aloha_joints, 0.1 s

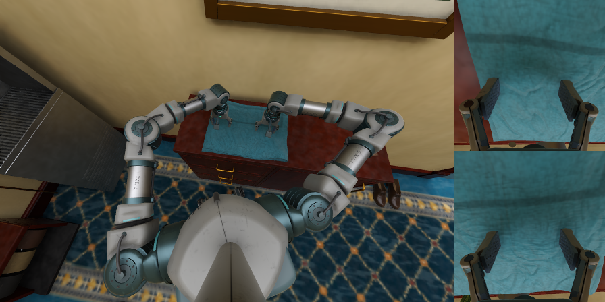R joints 114 66 -118 118 -89 77 -104, 424 -326 874, 0 0 -100, -45 -89 0, 78. L joints 102 -6 -107 65 104 -76 41, 525 -113 875, 0 -1 -100, -46 -89 1, 77. Torso joints 300. Base. Head -16 68. Camera 94 -22 1578, 36 -10 -93, -28 -96 0
[1.774, -0.099, -1.868, 1.128, 1.818, -1.335, 0.709, 0.81, 1.987, 1.159, -2.066, 2.059, -1.547, 1.348, -1.810, 0.81, 0.300, 0.000, 0.000, 0.000, -0.280, 1.185]

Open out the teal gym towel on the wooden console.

[1.808, -0.053, -1.850, 1.219, 1.823, -1.348, 0.759, 0.81, 1.979, 1.052, -2.025, 1.965, -1.489, 1.359, -1.808, 0.81, 0.300, 0.000, 0.000, 0.000, -0.280, 1.185]
